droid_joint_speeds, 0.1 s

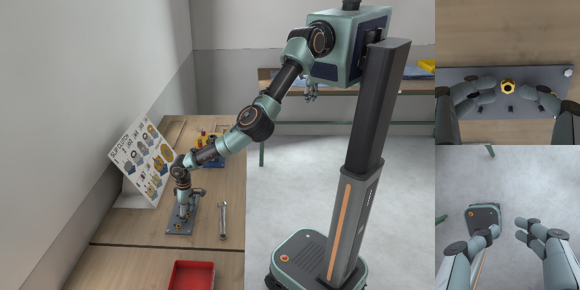R joints -8 27 121 29 -109 104, 363 -321 1040, 0 0 -100, 0 -100 0, 22, tips 0 -20 145, 12 19 146, -12 19 147. L joints -9 50 51 63 -59 -87, 266 657 862, -1 0 -100, -62 79 0, 30, tips 0 24 129, 12 -23 130, -12 -23 130. Torso joints 931. Base. Camera -502 1142 1699, 66 -56 -50, -67 -74 -4

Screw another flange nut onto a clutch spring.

[0.00, 0.00, 0.01, 0.00, 0.00, 0.00, 0.83, 0.000, 0.000, 0.000, 0.000, 0.000, 0.000, 0.000, 0.000, 0.000, 0.07, -0.05, -0.10, -0.04, 0.02, -0.06, 0.76, 0.000, 0.000, 0.000, 0.000, 0.000, 0.000, 0.000, 0.000, 0.000, 0.000, 0.000, 0.000, 0.00]
